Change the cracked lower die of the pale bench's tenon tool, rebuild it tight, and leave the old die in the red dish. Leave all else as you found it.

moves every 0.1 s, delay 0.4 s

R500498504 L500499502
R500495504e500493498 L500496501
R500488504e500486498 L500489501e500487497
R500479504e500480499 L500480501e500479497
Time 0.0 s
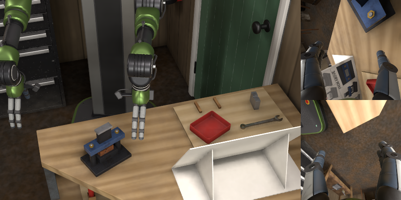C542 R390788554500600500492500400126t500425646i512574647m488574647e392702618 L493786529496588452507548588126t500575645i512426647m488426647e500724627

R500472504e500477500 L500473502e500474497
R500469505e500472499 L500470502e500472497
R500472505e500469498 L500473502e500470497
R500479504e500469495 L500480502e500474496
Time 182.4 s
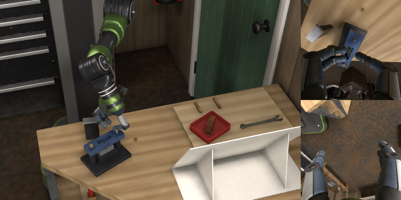C542 R361776514500600500492500400126t500425646i512574647m488574647e363688577 L471789534492600500587507452018t500518629i512483631m488483630e474733629

L528540523502466502500
L522548519502473502500
L515551514501481501500
L508543508501490501500
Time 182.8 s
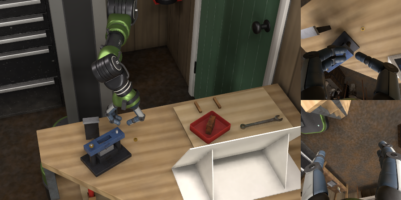C542 R361776514500600500492500400126t500425646i512574647m488574647e363688577 L481794542488599498599512494018t500518629i512483631m488483630e476734631

L504532505500495500500
L501517502
L500508502
hold
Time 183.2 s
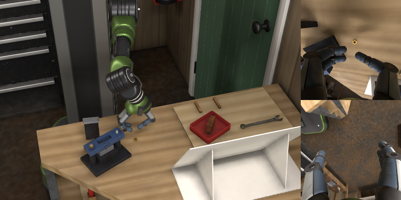C542 R361776514500600500492500400126t500425646i512574647m488574647e363688577 L488810548487599496596514524018t500518629i512483631m488483630e477734630

hold
hold
L500506502
L499512502500499500500
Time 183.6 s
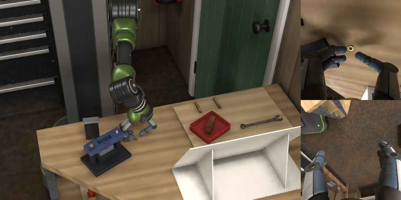C542 R361776514500600500492500400126t500425646i512574647m488574647e363688577 L489816548487599496595514526018t500518629i512483631m488483630e478733629

L499515502
L499513502t500496500i500505499m500504500
L500508501t500495500i500506499m500505500
Lt500495500
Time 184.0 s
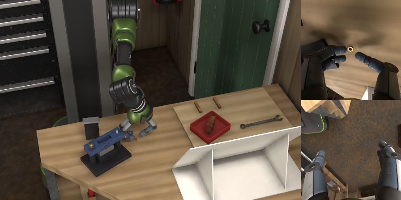C542 R361776514500600500492500400126t500425646i512574647m488574647e363688577 L489818549487599496595514527018t500518629i512483631m488483630e478733629

Lt500496500i500505500m500505500
Lt500496500i500505500m500505500
Lt500496501i500505500m500505500
Lt500496501i500505500m500505500
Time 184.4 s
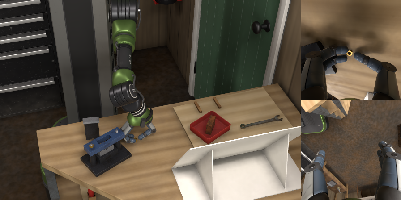C542 R361776514500600500492500400126t500425646i512574647m488574647e363688577 L489821549487599496595514527009t500513629i512488630m488487630e478733628

Lt500501501i500501500m500501500
Lt500500499i500501499m500501499
hold
hold
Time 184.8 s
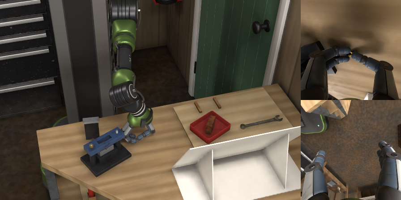C542 R361776514500600500492500400126t500425646i512574647m488574647e363688577 L489821549487599496595514527001t500509629i512492631m488491631e478733627

hold
L500493501
L499484501
L499470500500499500500
L497459499
L494450497500498501500
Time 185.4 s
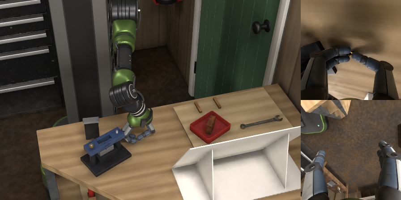C542 R361776514500600500492500400126t500425646i512574647m488574647e363688577 L489822549487599496595514527001t500510629i512492631m488491631e478733628

L490447493500497502500t500499500
L482450485499494503500
L475457478499492503500
L470468474499490504500
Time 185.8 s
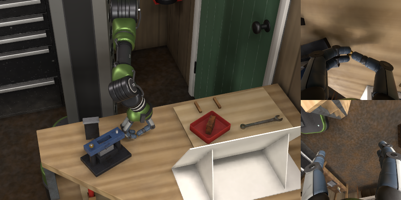C542 R361776514500600500492500400126t500425646i512574647m488574647e363688577 L488812548487599496595514528001t500510629i512492631m488491631e477734631

L469480475499491504500
L475492480499492503500
L483500487500495502500
L492502494500497502500
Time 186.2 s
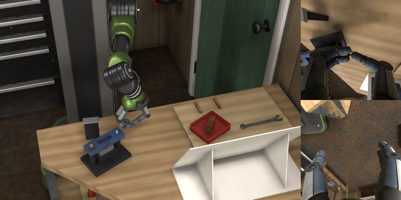C542 R361776514500600500492500400126t500425646i512574647m488574647e363688577 L482795543484599493592517535001t500510629i512492631m488491631e476733626

hold
hold
hold
L499501500498500502500
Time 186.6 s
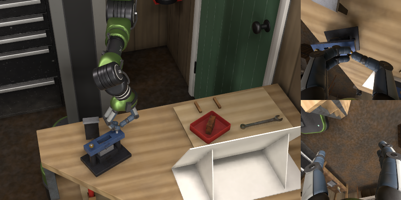C542 R361776514500600500492500400126t500425646i512574647m488574647e363688578 L474793536482598491588520542001t500510629i512492631m488491631e475731620

L498502499497500505500
L498504500497500505500
L500505501498500504500
L500506502
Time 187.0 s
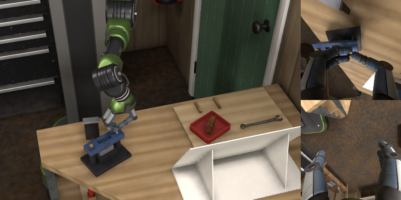C542 R361776514500600500492500400126t500425646i512574647m488574647e363688578 L474793535481598491588521543001t500510629i512492631m488491631e475731620

L500506501499500501500
hold
hold
Lt500501501i500499500m500499500
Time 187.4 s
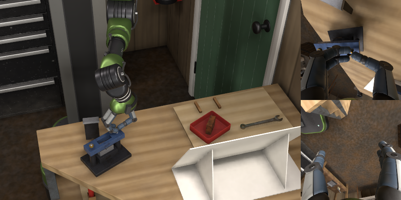C542 R361776514500600500492500400126t500425646i512574647m488574647e363688578 L473795535476596488587527542001t500510629i512492631m488491631e476731621

Lt500505501i500495500m500495500
Lt500507501i500493500m500493500
Lt500507501i500494500m500494500
L500499501501500498500i500496500
